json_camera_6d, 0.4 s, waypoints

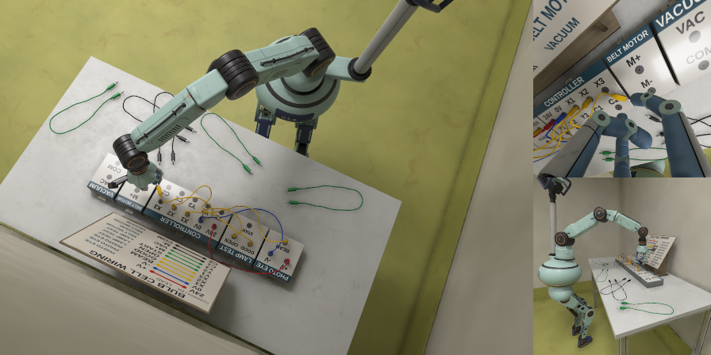R -384 24 1424, -6 37 92, -4 -93 37, 32, tips 0 28 103, 19 11 147, -19 11 146. Base. Camera 1531, 11 -30 -95
{"arm": {"position": [-0.384, 0.024, 1.424], "rotation": [-0.997, 0.016, -0.076, -0.044, -0.927, 0.372], "gripper": 0.032, "thumb": [0.000, 0.028, 0.103], "index": [0.019, 0.011, 0.147], "middle": [-0.019, 0.011, 0.146]}, "base": [0.000, 0.000, 0.000]}

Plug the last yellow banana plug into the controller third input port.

{"arm": {"position": [-0.363, 0.038, 1.428], "rotation": [-0.970, 0.172, -0.169, -0.167, -0.985, -0.048], "gripper": 0.033, "thumb": [0.000, 0.028, 0.103], "index": [0.020, 0.012, 0.146], "middle": [-0.019, 0.011, 0.146]}, "base": [0.000, 0.000, 0.000]}
